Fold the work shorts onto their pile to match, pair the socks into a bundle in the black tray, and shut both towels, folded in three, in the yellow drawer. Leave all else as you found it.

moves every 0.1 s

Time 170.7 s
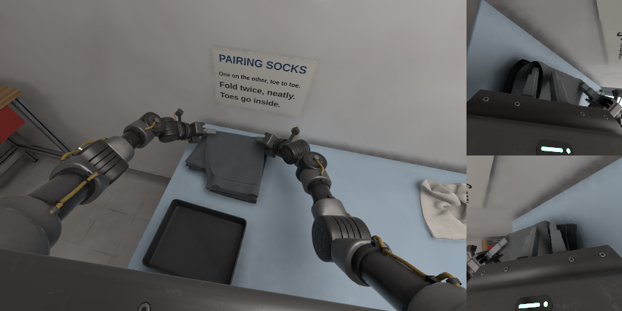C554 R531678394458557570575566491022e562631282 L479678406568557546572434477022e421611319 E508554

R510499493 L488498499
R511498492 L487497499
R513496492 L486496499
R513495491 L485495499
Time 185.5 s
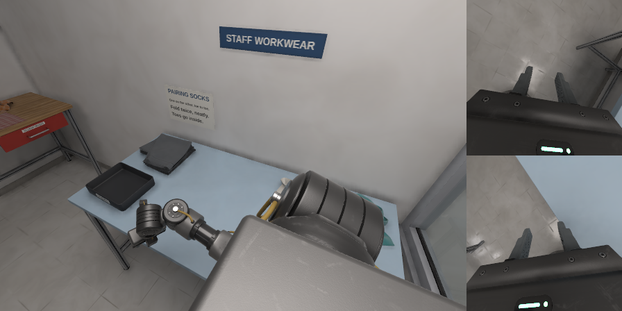C538 R420687357464590524576513564050e507648320 L367687269461590519518487598044e402629190 E438538

B499500495
B500500489
B500500481
B500500474
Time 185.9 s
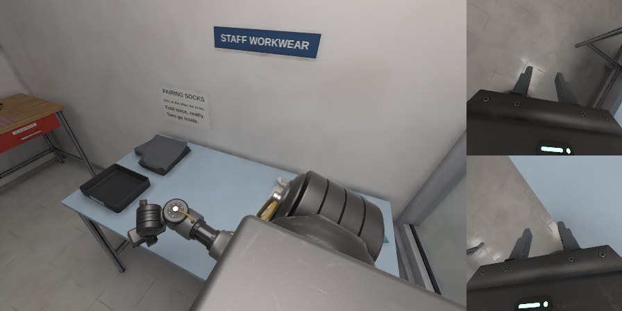C538 R421688357465591524576512564050e509648319 L368688269462590519518487598044e403629190 E438538

R503499501 L502499501 B500500467
B500500460
L501500501 B500500453
L500500501 B500500447
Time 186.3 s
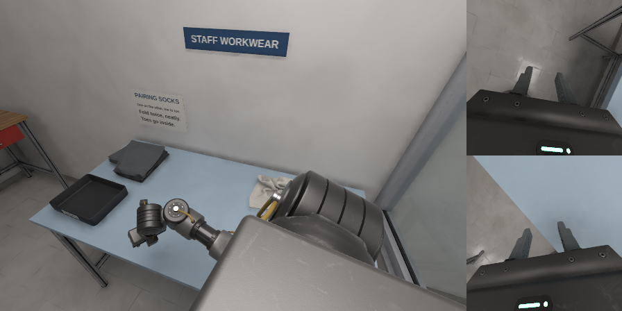C538 R421687358465591524576513564050e507648319 L368688270462590519518487598044e404629188 E438538

B500501442
B501501437
B500501431
R501500500 L501500500 B500501426
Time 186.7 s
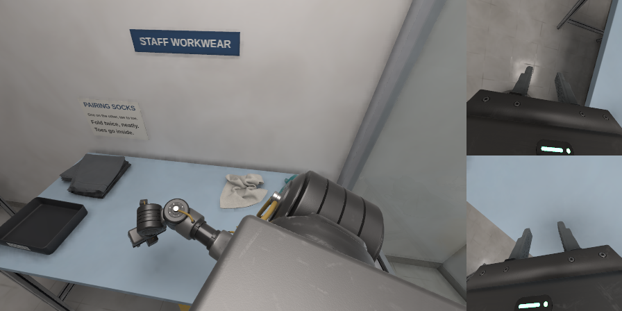C538 R421687358465591524576513564050e506648319 L368688270462590519518487598044e404629188 E438538

L501500501 B500501423
B501501420
L500499500500501500500 B500501417
B500501413
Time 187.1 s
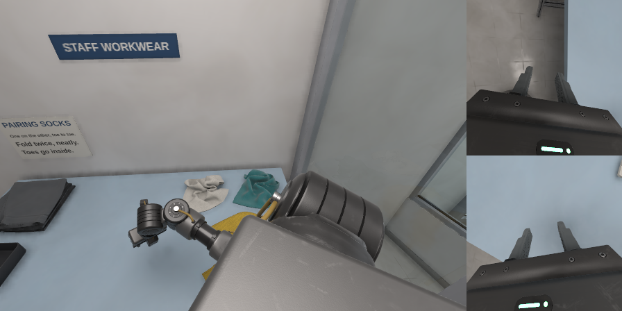C538 R421687358465591524576513564050e506648319 L368688270462590519519487597044e404629187 E438538

R501500501 L500499500 B500501412
B501501412
B501501410
B500501412
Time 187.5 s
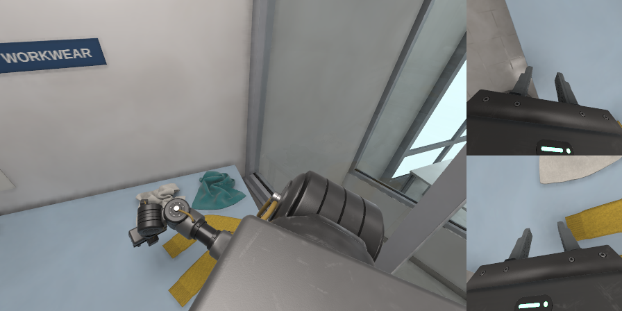C538 R421688358465591524576513564050e505648319 L368688270462590519519487597044e404628187 E438538

B500501411
B501501413
R501499499 B501501417
B501501419
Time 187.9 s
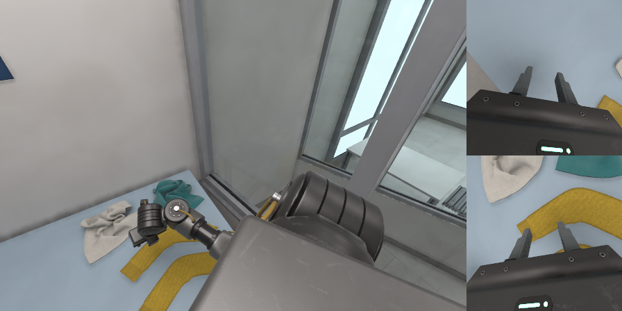C538 R421687358465591524576513564050e506648319 L368688270462590519519487597044e404628187 E438538

B501501422
B501501427
B500501432
L501500499 B500501436
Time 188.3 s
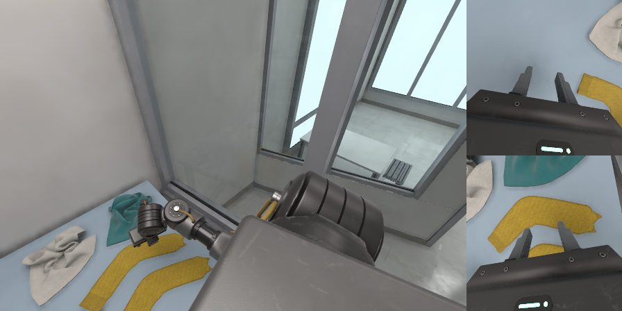C538 R421687358465591524576513564050e506648319 L368688270462590519519487597044e403628188 E438538

R500499499 B501501443
R499499499 L500500498 B501501449
B501501454
B501501462
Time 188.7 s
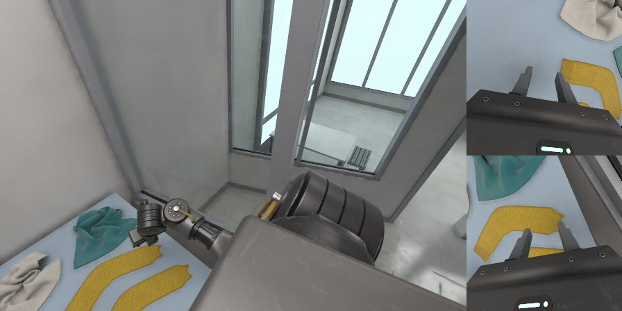C538 R421687358465591524576513564050e507648319 L368688270462590519519487597044e403629189 E438538

B501501468
R500500499 B500501475
R499500499 L500500499500499500500 B500501483
L500500498 B501501492
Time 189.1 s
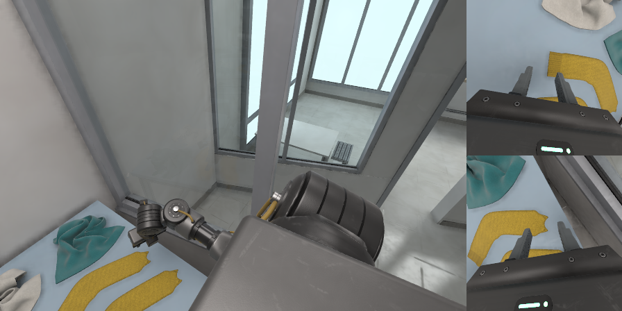C538 R421687357465591524576513564050e508648319 L368688270461590519518487598044e402629190 E438538

L499500498
hold
hold
hold
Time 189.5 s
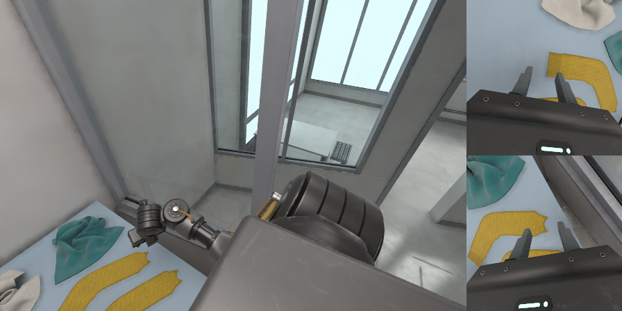C538 R421687357465591524576513564050e509648319 L368688269462590519518487598044e403629190 E438538

hold
B500500500 E508503
E530510
E562520
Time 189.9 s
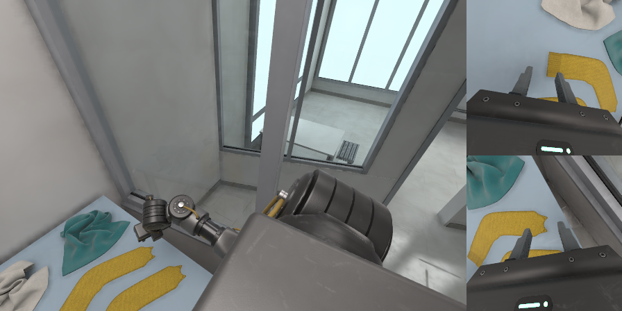C539 R428687362466591526579513560050e514647319 L370687277463590521523487596044e401628196 E441539

E597531
E625540
E641545
E641545
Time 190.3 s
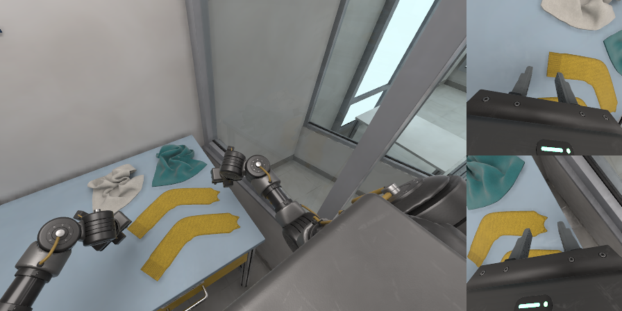C547 R490684381480591537597513522050e550644306 L402684328475590535561487578044e396625241 E466547

E625540
E596531
E560520
hold
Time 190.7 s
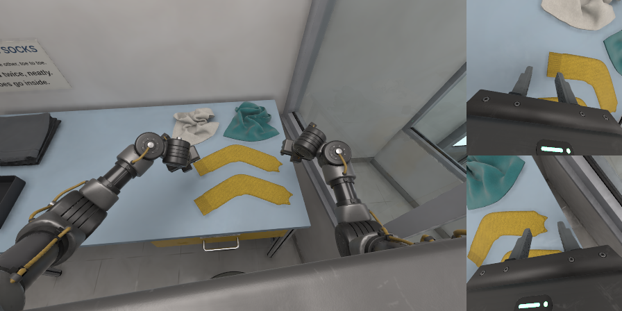C556 R561681371499591542596513475050e580641277 L458681363493590542590487542044e414622289 E493556

hold
hold
hold
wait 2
R499501500500501500500 L501501501
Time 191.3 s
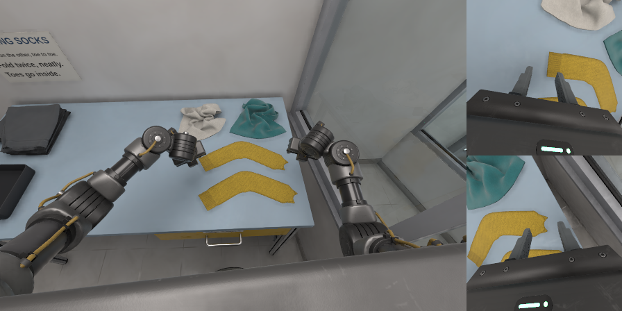C556 R564681369500591542595513473050e581641275 L461681364494590542591487539044e415622291 E494556

R498503501500502500500 L502502503
R497505502499503499500 L503504505499500501500
R497505503 L504505506
R495507504499502499500 L506506507499499501500
